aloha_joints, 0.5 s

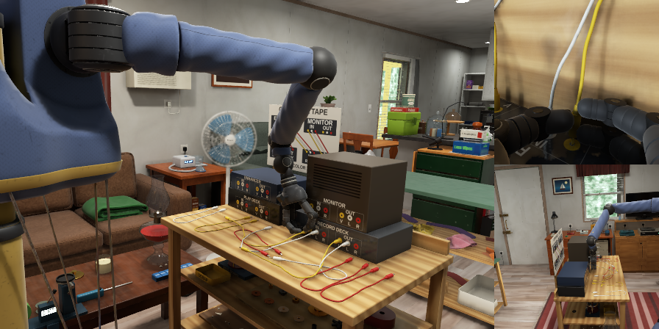R joints 89 30 -125 85 -77 -9 66, 778 -377 832, -5 -42 -90, 14 89 -43, 2, tips 0 -14 159, 15 10 160, -15 11 161. Torso joints 821. Base. Camera -413 -1041 1319, 77 61 -18, 62 -78 3
[1.562, 0.528, -2.184, 1.489, -1.349, -0.166, 1.154, 0.02, 0.000, -0.014, 0.159, 0.015, 0.010, 0.160, -0.015, 0.011, 0.161, 0.821, 0.000, 0.000, 0.000]

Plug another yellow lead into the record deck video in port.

[1.569, 0.530, -2.187, 1.501, -1.341, -0.198, 1.158, 0.00, 0.000, -0.005, 0.154, 0.015, 0.004, 0.157, -0.015, 0.003, 0.157, 0.821, 0.000, 0.000, 0.000]
